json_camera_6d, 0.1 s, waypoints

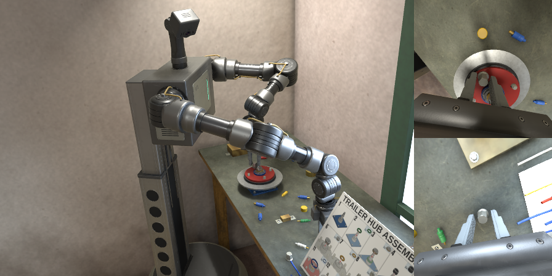R 423 349 1399, 9 90 43, 9 42 -90, 34. L 219 114 1772, 9 90 43, 92 9 -37, 27. Base. Camera 971, -9 -90 -43
{"right": {"position": [0.423, 0.349, 1.399], "rotation": [0.992, -0.116, 0.044, 0.090, 0.420, -0.903], "gripper": 0.034}, "left": {"position": [0.219, 0.114, 1.772], "rotation": [0.371, -0.429, 0.824, 0.924, 0.085, -0.372], "gripper": 0.027}, "base": [0.000, 0.000, 0.000]}

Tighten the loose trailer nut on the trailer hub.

{"right": {"position": [0.423, 0.350, 1.400], "rotation": [0.993, -0.111, 0.034, 0.077, 0.415, -0.906], "gripper": 0.034}, "left": {"position": [0.220, 0.114, 1.771], "rotation": [-0.058, -0.423, 0.904, 0.994, -0.104, 0.015], "gripper": 0.027}, "base": [0.000, 0.000, 0.000]}
